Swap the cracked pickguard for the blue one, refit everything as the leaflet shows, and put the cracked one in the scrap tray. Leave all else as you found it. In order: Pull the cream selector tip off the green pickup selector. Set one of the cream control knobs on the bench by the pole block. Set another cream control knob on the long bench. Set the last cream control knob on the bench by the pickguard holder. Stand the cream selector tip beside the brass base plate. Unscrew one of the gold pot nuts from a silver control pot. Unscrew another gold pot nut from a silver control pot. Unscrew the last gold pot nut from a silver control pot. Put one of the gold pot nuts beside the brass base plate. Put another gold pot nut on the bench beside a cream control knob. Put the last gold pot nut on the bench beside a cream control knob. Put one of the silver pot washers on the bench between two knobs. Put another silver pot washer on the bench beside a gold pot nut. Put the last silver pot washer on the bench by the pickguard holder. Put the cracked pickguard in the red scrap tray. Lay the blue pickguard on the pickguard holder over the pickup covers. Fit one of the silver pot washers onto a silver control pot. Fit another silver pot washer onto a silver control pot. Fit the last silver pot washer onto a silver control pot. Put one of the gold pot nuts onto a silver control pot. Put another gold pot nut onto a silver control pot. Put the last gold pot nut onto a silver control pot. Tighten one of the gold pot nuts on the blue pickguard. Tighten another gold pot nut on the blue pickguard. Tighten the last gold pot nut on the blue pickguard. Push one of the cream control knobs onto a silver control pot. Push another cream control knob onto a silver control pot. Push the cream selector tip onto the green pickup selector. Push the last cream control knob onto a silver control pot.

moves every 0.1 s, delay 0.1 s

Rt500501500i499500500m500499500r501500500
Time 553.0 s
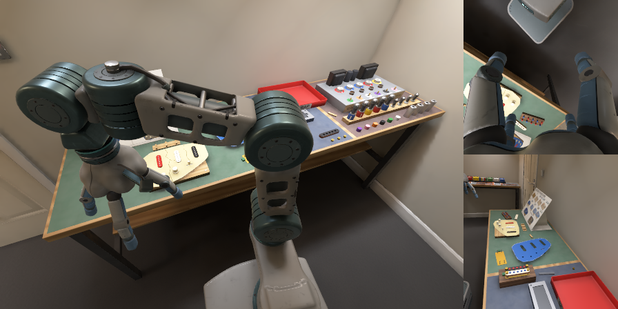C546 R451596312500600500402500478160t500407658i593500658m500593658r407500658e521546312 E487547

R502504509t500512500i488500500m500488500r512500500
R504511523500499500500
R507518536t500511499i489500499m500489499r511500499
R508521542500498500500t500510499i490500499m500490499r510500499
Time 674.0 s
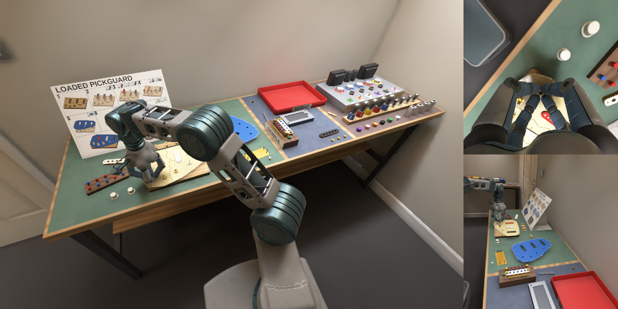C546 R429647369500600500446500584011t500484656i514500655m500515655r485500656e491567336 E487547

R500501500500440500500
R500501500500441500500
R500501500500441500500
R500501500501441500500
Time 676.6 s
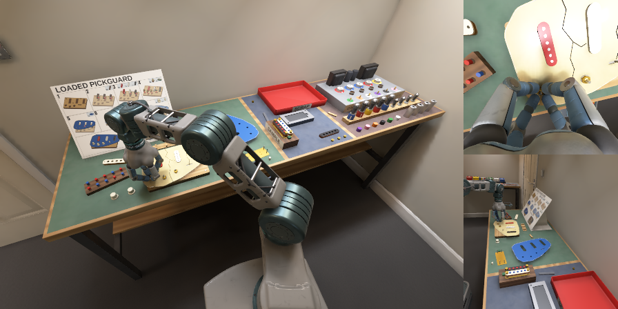C546 R429645369500600500575500434016t500482656i517500656m500517655r483500656e493570336 E487547

R500492500500525500500t500496501i505500501m500504501r496500501
R500492500500547500500t500497501i504500501m500504501r496500501
R502492500500557500500t500497501i504500501m500503501e503498499
R504492500500559500500i503500501m500503501r497500501
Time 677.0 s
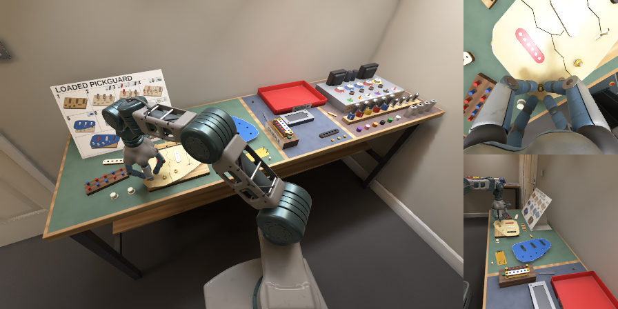C546 R430642369500600500526500403025t500478657i521500656m500521656r478500657e494569336 E487547

R506495500500560500500m500502501
R506498500499559500500
R506499501499559500500
R507499501500559500500
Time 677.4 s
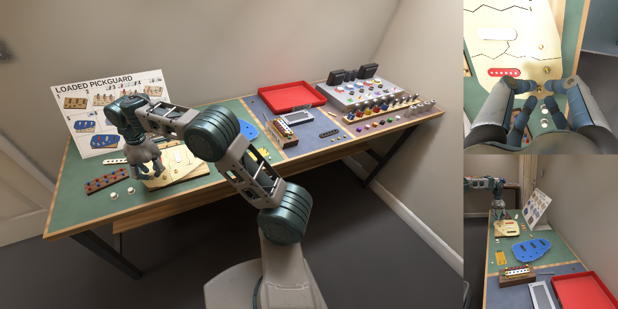C546 R432641369500600500441500419027t500477657i523500657m500523657r477500657e495566335 E487547

R508499500500559500500
R509500500500560500500e507497499
R508500500500560500500e506498499
R508500500499559500500e506496500
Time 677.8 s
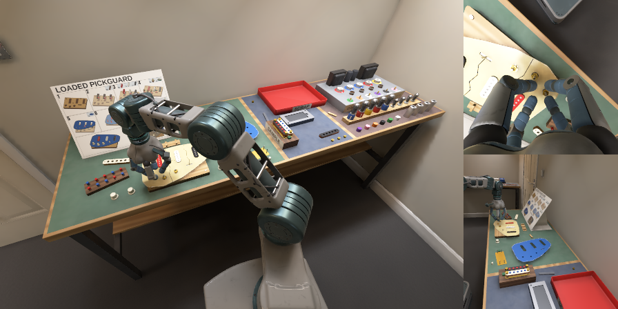C546 R436640369500600501400500496027t500477657i523500657m500523657r477500657e498564334 E487547

R507500500499559500500e505495500
R507500500500559500500e505495498
R507500500500559500500e505496499
R508501500500559500500
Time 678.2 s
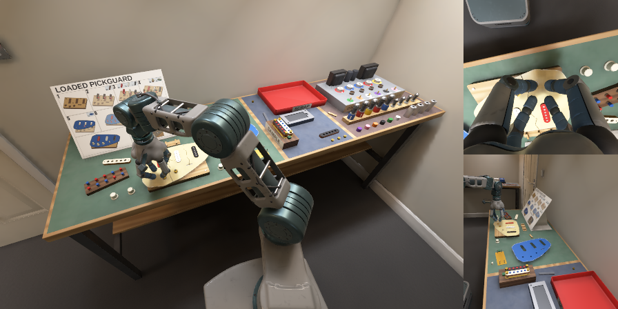C546 R439641369500600500434500575027t500477657i523500657m500523657r477500657e501562334 E487547

R508503501499559500500
R505504500500559500500
R503505500500559500500
R502506500500559500500
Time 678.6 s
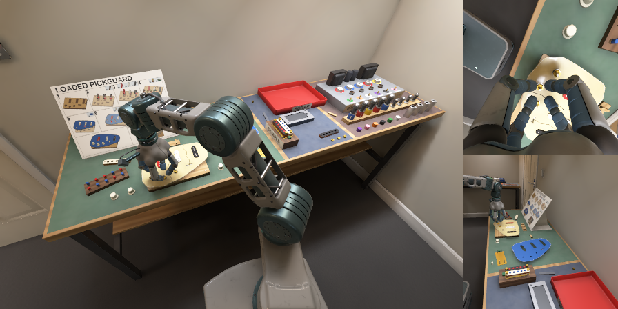C546 R441642369500600500516500599027t500477657i523500657m500523657r477500657e502560334 E487547

R502508501500560500500
R500509500500560500500e500502501
R500508500500559500500
R501506500500559500500
